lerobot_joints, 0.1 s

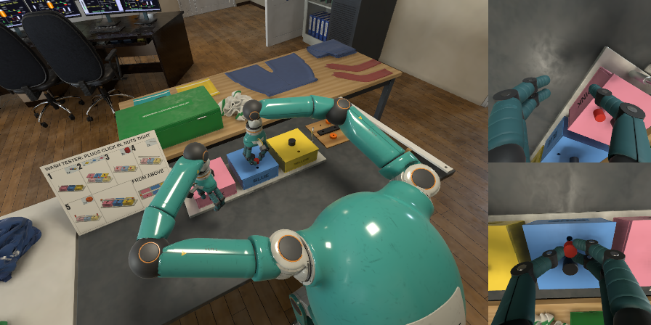R joints 141 26 -81 66 110 -95 -18, 516 92 138, -1 0 -100, 1 100 0, 9, tips 0 -15 144, 12 13 146, -12 10 146. L joints 134 102 -85 118 -68 96 71, 425 331 125, 0 0 -100, 91 42 0, 59, tips 0 38 146, 12 -37 147, -12 -38 147. Torso joints 336. Base. Camera -131 398 850, 66 -25 -71, -44 -89 -9
{"right_j1.pos": 140.5, "right_j2.pos": 26.4, "right_j3.pos": -80.7, "right_j4.pos": 66.4, "right_j5.pos": 110.4, "right_j6.pos": -95.2, "right_j7.pos": -18.1, "right_grip.pos": 7, "right_thumb_x.pos": 0.0, "right_thumb_y.pos": -15.0, "right_thumb_z.pos": 144.4, "right_index_x.pos": 11.5, "right_index_y.pos": 12.6, "right_index_z.pos": 146.3, "right_middle_x.pos": -11.5, "right_middle_y.pos": 10.1, "right_middle_z.pos": 145.6, "left_j1.pos": 133.9, "left_j2.pos": 101.8, "left_j3.pos": -84.6, "left_j4.pos": 118.1, "left_j5.pos": -68.2, "left_j6.pos": 96.1, "left_j7.pos": 70.6, "left_grip.pos": 47, "left_thumb_x.pos": 0.0, "left_thumb_y.pos": 38.5, "left_thumb_z.pos": 145.6, "left_index_x.pos": 11.5, "left_index_y.pos": -37.3, "left_index_z.pos": 146.5, "left_middle_x.pos": -11.5, "left_middle_y.pos": -37.5, "left_middle_z.pos": 146.5, "t1.pos": 335.6, "forward.pos": 0.0, "left.pos": 0.0, "turn_left.pos": 0.0}

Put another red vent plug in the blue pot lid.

{"right_j1.pos": 140.7, "right_j2.pos": 26.9, "right_j3.pos": -82.8, "right_j4.pos": 68.5, "right_j5.pos": 111.5, "right_j6.pos": -93.0, "right_j7.pos": -17.2, "right_grip.pos": 0, "right_thumb_x.pos": 0.0, "right_thumb_y.pos": 7.2, "right_thumb_z.pos": 133.4, "right_index_x.pos": 11.5, "right_index_y.pos": -11.4, "right_index_z.pos": 133.3, "right_middle_x.pos": -11.5, "right_middle_y.pos": -3.9, "right_middle_z.pos": 139.6, "left_j1.pos": 133.8, "left_j2.pos": 101.8, "left_j3.pos": -84.7, "left_j4.pos": 118.1, "left_j5.pos": -68.2, "left_j6.pos": 96.1, "left_j7.pos": 70.6, "left_grip.pos": 47, "left_thumb_x.pos": 0.0, "left_thumb_y.pos": 38.6, "left_thumb_z.pos": 145.7, "left_index_x.pos": 11.5, "left_index_y.pos": -37.0, "left_index_z.pos": 146.6, "left_middle_x.pos": -11.5, "left_middle_y.pos": -37.9, "left_middle_z.pos": 146.6, "t1.pos": 335.8, "forward.pos": 0.0, "left.pos": 0.0, "turn_left.pos": 0.0}
